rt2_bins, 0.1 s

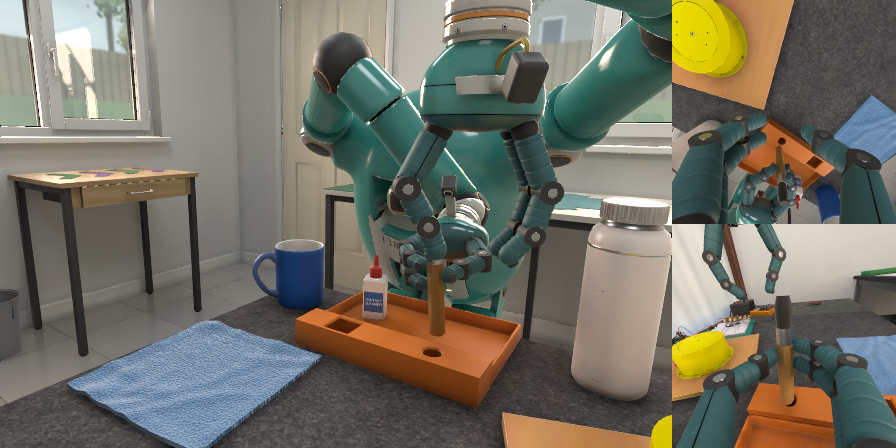R 508 181 123, 98 16 -13, 15 -99 -7, 12, tips 0 -13 145, 12 16 146, -12 16 146. L 620 243 190, 0 1 -100, 52 -86 -1, 37, tips 0 28 145, 12 -27 146, -12 -27 146. Base. Camera 966 331 273, -83 -51 -20, -53 85 1

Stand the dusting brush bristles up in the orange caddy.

0 129 128 127 124 123 131 254 128 128 128 128 128 128 128 128 128 128 128 128 128 128 128 178 128 128 128 128 128 128 128 128 128 128 128 128
